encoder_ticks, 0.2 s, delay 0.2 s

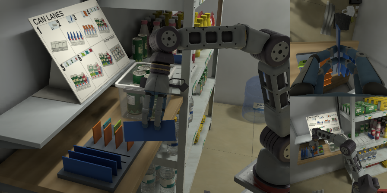R joints 25 13 74 20 78 -63, 858 -166 129, 38 19 -91, 73 55 42, 0, tips 18 -7 146, 18 7 146, -18 7 145, -18 -8 146. Torso joints 95. Base. Camera 1387 407 600, -59 -68 -44, -75 66 -1
2332,2194,2894,2275,2930,1335,0,18,-7,146,18,7,146,-18,7,145,-18,-8,146,95,0,0,2048

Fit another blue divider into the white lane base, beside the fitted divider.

2445,2046,3083,2365,2965,1199,0,18,8,138,18,-15,133,-18,-15,133,-18,15,133,95,0,0,2048
